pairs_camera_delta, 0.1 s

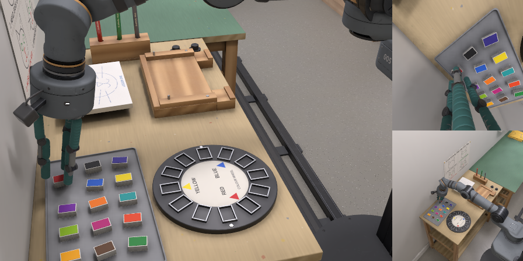R -245 72 816, -19 83 52, 92 -3 38, 33. Camera 1321, 0 -81 -59

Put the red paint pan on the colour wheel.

position x=-4 y=-2 z=+7 rotation rx=+0.0 ry=-0.1 rz=+0.2
